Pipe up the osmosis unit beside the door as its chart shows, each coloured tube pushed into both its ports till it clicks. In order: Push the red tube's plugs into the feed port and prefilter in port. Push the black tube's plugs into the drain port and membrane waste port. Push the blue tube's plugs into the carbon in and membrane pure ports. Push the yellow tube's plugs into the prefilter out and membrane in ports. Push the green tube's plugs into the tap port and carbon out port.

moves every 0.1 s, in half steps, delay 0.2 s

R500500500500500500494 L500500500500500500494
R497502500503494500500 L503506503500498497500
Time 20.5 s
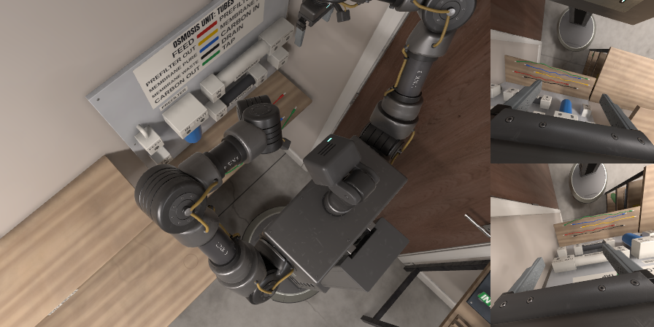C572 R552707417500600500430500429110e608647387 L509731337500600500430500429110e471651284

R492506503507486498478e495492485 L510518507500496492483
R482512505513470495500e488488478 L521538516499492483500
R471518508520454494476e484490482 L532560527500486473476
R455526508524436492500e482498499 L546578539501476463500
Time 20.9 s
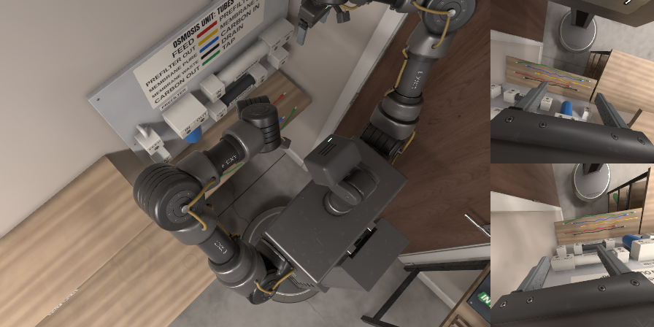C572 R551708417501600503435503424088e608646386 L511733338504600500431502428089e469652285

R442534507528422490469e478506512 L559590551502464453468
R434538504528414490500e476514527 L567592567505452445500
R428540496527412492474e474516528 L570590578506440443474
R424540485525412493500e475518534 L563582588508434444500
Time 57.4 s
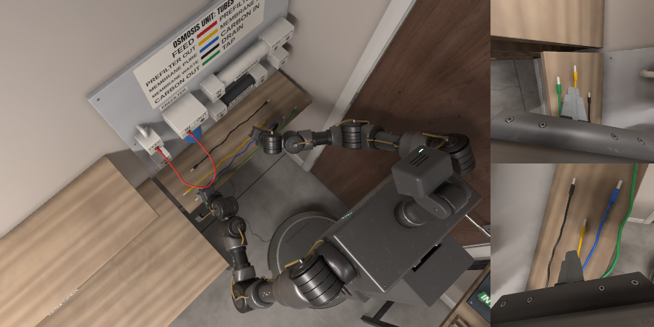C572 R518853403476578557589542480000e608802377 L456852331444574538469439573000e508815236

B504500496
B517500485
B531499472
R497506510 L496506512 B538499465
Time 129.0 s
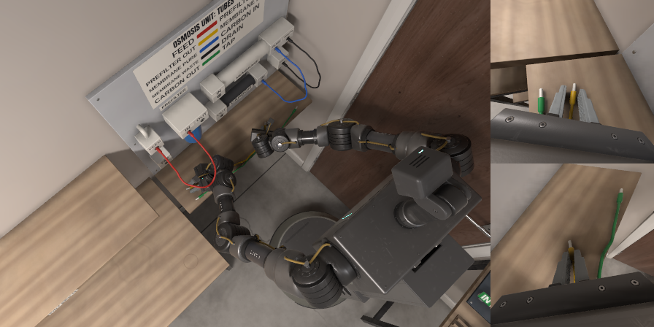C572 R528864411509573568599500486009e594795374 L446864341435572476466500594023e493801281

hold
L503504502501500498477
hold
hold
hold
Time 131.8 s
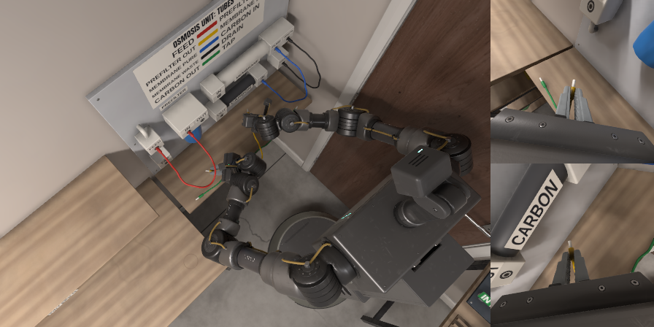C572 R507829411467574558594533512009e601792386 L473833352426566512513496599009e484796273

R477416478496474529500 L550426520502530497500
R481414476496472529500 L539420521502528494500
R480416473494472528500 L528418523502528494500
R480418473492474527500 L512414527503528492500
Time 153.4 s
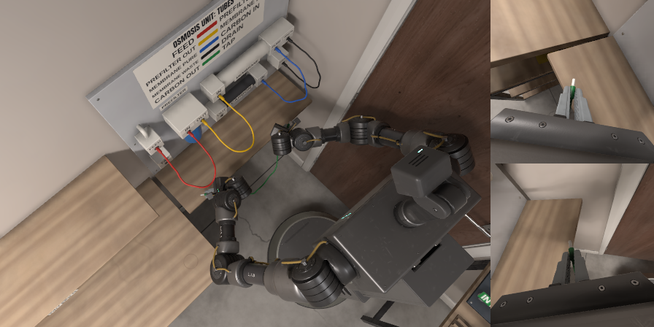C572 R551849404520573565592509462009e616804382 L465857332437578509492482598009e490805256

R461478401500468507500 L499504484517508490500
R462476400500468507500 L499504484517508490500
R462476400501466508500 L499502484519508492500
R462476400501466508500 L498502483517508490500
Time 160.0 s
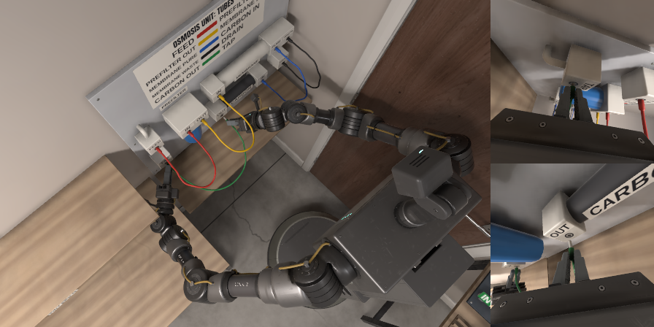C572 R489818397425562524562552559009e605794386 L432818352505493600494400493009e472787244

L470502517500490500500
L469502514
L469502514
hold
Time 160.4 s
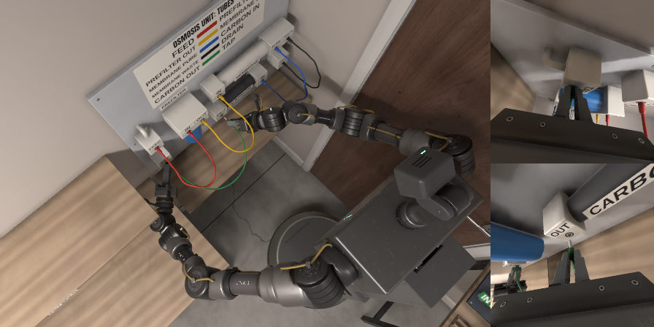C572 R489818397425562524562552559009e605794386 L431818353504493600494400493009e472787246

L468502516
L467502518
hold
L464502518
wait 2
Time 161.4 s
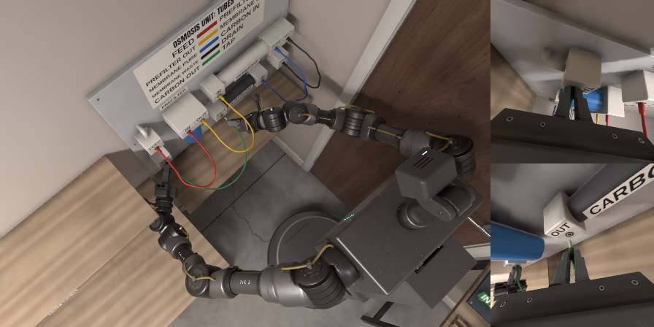C572 R490817397425562524561552559009e605794386 L430818353505493600494400493009e472787248

R491504508500498500500 L499498504500498500513
R494502508 L505498504500500500500
R496500509 L509498502
R494500508499500502500
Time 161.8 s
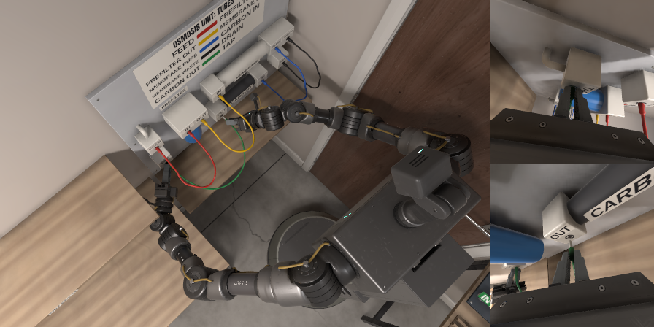C572 R488818398425562523561552559009e605794387 L431818353505493600494400493009e472787246

R494498508
R492498507
R491498508
R491500508
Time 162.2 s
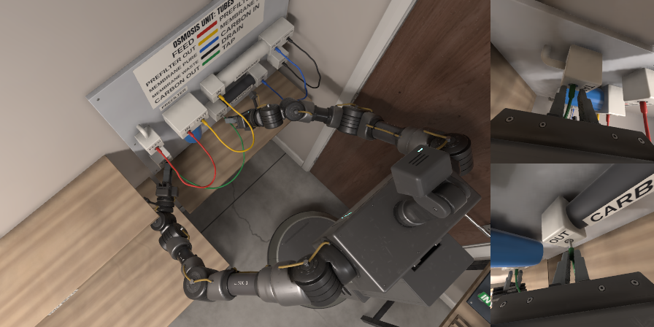C572 R487818400424561523561553559009e604793387 L432818353505493600494400493022e472787245

R494500508
hold
R495500506500502500500
hold
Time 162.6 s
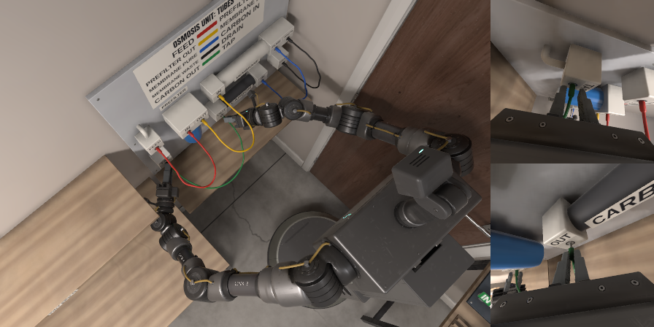C572 R486818401425562522561553559009e603792387 L432818353505493600494400493022e472787245

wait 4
L499502502
hold
hold
hold
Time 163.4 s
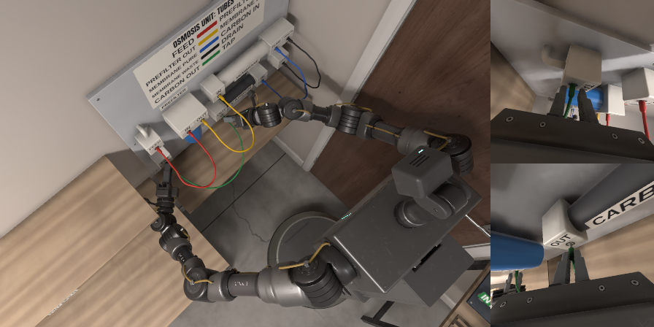C572 R486818401425562523561553559009e602792387 L432818353505493600494400493022e472787245

R494502508
R487502518
R485502524502502501500
R485502526500504503500
R482502531502506504500 L495504504
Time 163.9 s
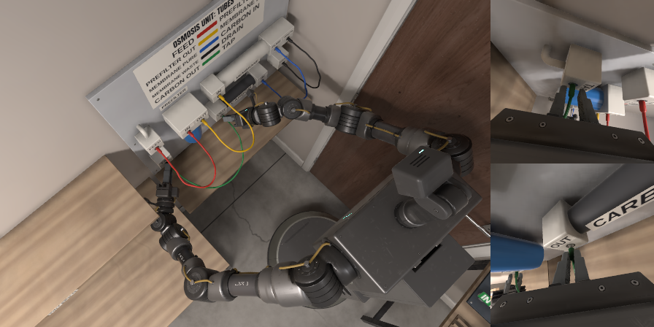C572 R485818402425562522561553559009e602791387 L432818353505493600494400493022e472787245

R481502536502508504500
R483502532
R486502532
R485502534
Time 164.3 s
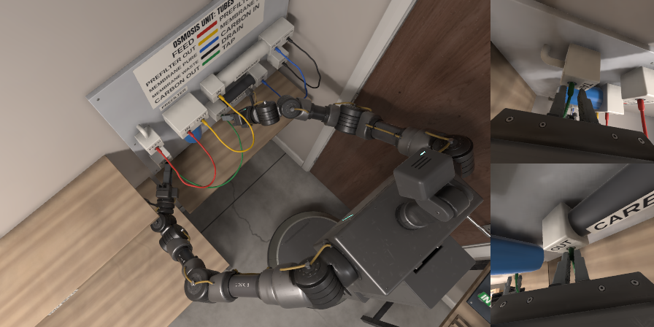C572 R484818402425562522561553559009e600790387 L432817352505492600494400493022e472787245

R484502535
hold
R482502537
hold
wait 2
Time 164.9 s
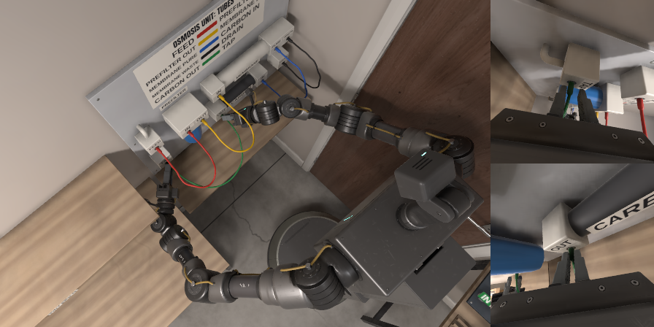C572 R484818403425562522561553559009e600789387 L432817352505492600494400493022e472787245

R488502523503506502500
R493502512503504502500
R498502503502502501500
R502502497500500500513
R502502497
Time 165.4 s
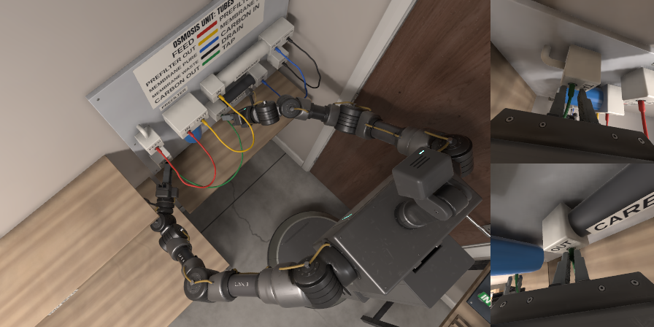C572 R484818403425562523561553559009e601790388 L431818353505493600494400493022e472787245

hold
hold
R501500498500498500504 L501500498500502500504
R507496498 L500500493
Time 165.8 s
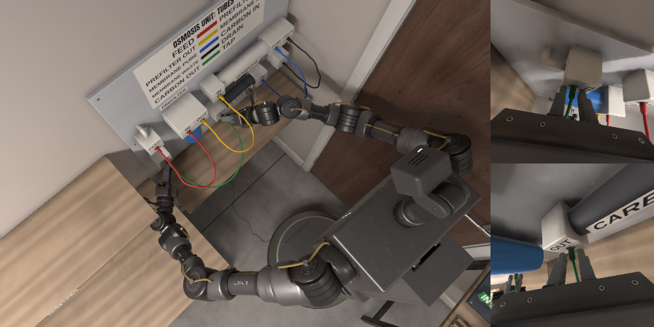C572 R484818402425562522561553559022e601790388 L431818353505493600494400493022e472787245

R514490498500500500500 L499500484
R526480492 L498502469
R538474489497502500500 L501504456
R552478487493504500500 L501508448499500502500
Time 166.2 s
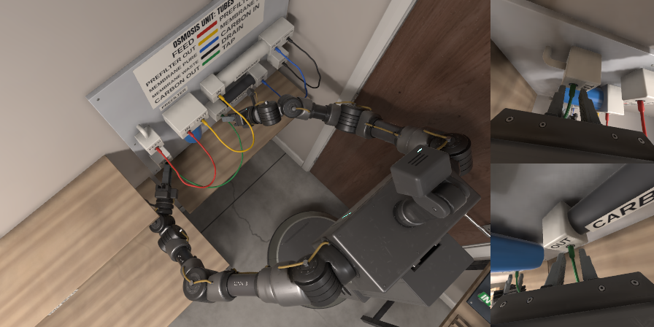C572 R486817402425562522561553559026e602791388 L431818351506493600494400493026e472787244

R563490489488510496505 L498512449498500503505
R567504490482516494500 L499518457496500502500
R572518491478520493505 L499524464493502502505
R576532489477526490500e527546460 L497530468492502501500
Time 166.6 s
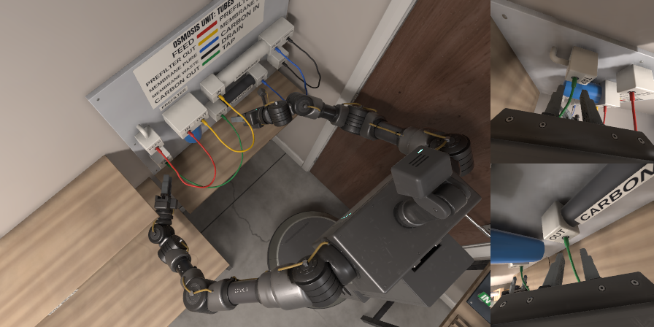C572 R497814399427564522564555553031e608795388 L431820341505494600495400494031e472786237

R576536489481528488504e520546453 L494532468489500502503
R571536488484528488500 L492532471489498502500
R563532489488524489500 L490526477490498500500
R548526493492518491500 L491520486493498500500
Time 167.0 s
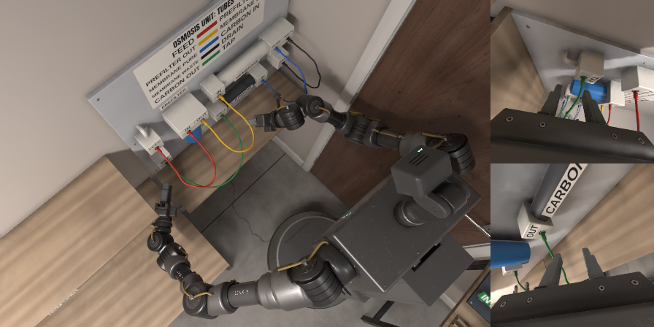C572 R511819397435572524575557533039e614803381 L430826335506501600496400501039e473785233

R532518497495512494500 L493512492496496499500
R517510500
L500502500
hold
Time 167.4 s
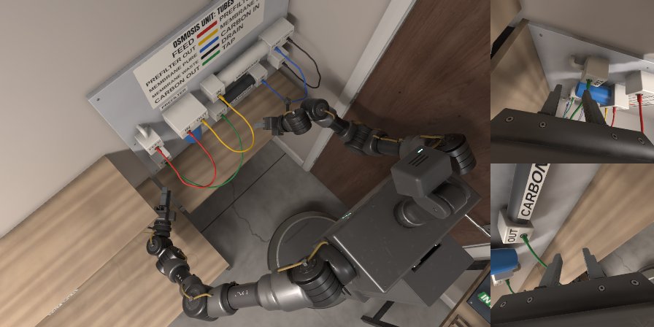C572 R520824396441576528581555521039e615809374 L429830332504505600496400505039e473785232

hold
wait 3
L503498500
hold
L501498498
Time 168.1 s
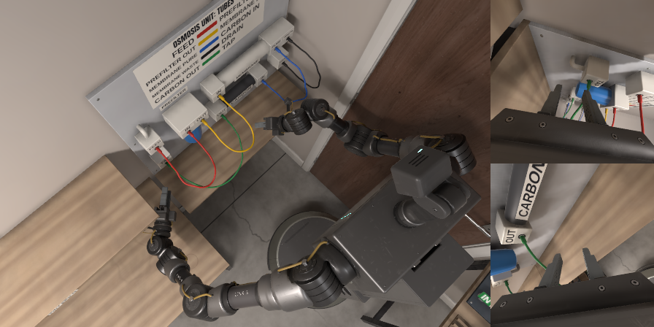C572 R520824396442576528581554521039e615809373 L429830332504505600496400505039e473785232

hold
hold
hold
hold
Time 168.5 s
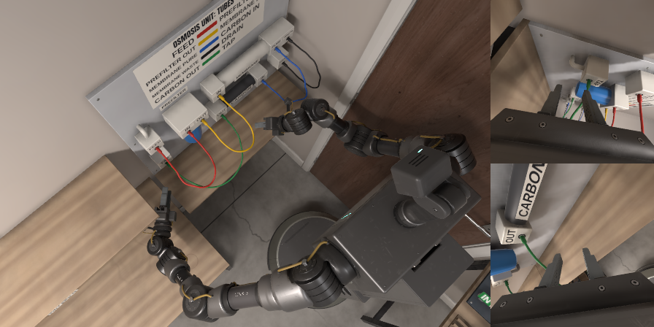C572 R520824396442576528581554521039e615809373 L429830332504505600496400505039e473785231

hold
hold
hold
hold
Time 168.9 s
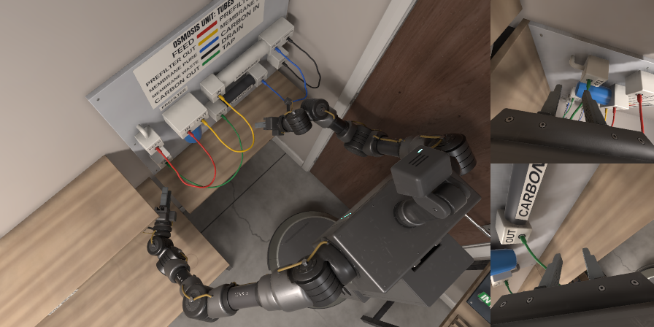C572 R520824396442576528581554521039e615809373 L429830332504505600496400505039e473785231

done
